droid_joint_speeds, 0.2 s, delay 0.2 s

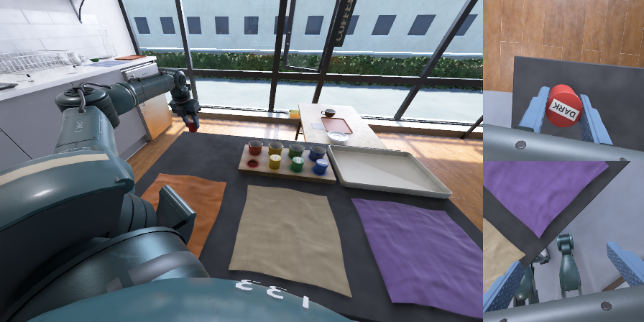R joints 113 49 -85 117 114 -103 72, 358 -179 980, 0 0 -100, 0 -100 0, 110. L joints 114 80 -116 59 93 -76 4, 437 684 847, 22 12 -97, 43 -90 -1, 38. Torso joints 252. Base. Head 43 39. Camera 92 58 1191, 57 53 -63, 68 -73 0

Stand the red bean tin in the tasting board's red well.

[0.00, 0.00, 0.00, 0.00, 0.00, 0.00, 0.00, 0.00, -0.01, 0.14, 0.12, 0.68, -0.12, -0.07, 0.38, 0.70, 0.000, 0.000, 0.000, 0.00, 0.00, 0.00]
